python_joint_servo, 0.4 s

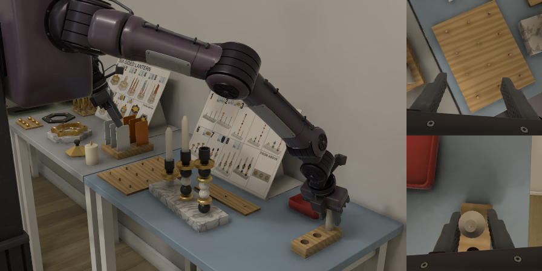R joints 70 53 -119 55 -17 11 98, 600 -474 62, 46 7 -88, 15 -99 0, 33. L joints 74 85 -105 130 -38 -23 90, 392 246 198, 38 -23 -90, -51 -86 0, 70. Torso joints 919. Base. Camera -393 -1138 709, 60 72 -34, 77 -64 0
right.servo_j([1.221, 0.920, -2.073, 0.953, -0.293, 0.189, 1.716])
right.gripper.move(0.033)
left.servo_j([1.298, 1.478, -1.835, 2.268, -0.662, -0.397, 1.571])
left.gripper.move(0.070)
torso.move(0.919)
base.move(0.000, 0.000, 0.000)

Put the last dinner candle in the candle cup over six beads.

right.servo_j([1.218, 0.912, -2.072, 0.939, -0.294, 0.195, 1.718])
right.gripper.move(0.014)
left.servo_j([1.298, 1.477, -1.834, 2.267, -0.663, -0.396, 1.572])
